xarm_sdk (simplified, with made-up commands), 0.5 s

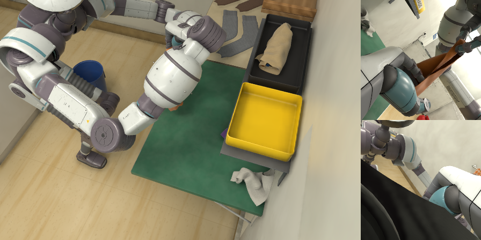R 620 -28 1149, -28 9 -96, -68 69 26, 0, tips 17 48 154, 26 61 154, 5 62 155. L 600 39 1004, -74 -67 -1, -67 74 -1, 41, tips 22 -27 153, 30 -88 154, 6 -89 155. Base. Camera 931 -805 1918, -19 53 -83, 95 32 -1
right.set_servo_cartesian([620.3, -28.0, 1149.2, 164.5, -7.4, -133.5])
right.set_gripper_position(0)
right.move_thumb(17.2, 47.9, 153.7)
right.move_index(26.1, 60.6, 154.0)
right.move_middle(5.2, 62.4, 155.3)
left.set_servo_cartesian([600.1, 38.6, 1004.2, -139.8, -89.6, -178.1])
left.set_gripper_position(295)
left.move_thumb(21.9, -26.9, 153.5)
left.move_index(29.6, -88.5, 154.3)
left.move_middle(6.2, -88.8, 154.6)
base.move(0.0, 0.0, 0.0)

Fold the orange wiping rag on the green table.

right.set_servo_cartesian([620.3, -27.9, 1149.3, 164.5, -7.4, -133.4])
right.set_gripper_position(3)
right.move_thumb(24.7, 76.5, 142.5)
right.move_index(28.8, 43.8, 147.1)
right.move_middle(6.6, 51.9, 149.4)
left.set_servo_cartesian([593.1, 30.1, 1004.3, -139.0, -89.6, -178.8])
left.move_thumb(21.6, -26.4, 153.4)
left.move_index(30.4, -88.9, 154.3)
left.move_middle(6.2, -88.7, 154.6)
base.move(0.2, 0.1, 0.0)
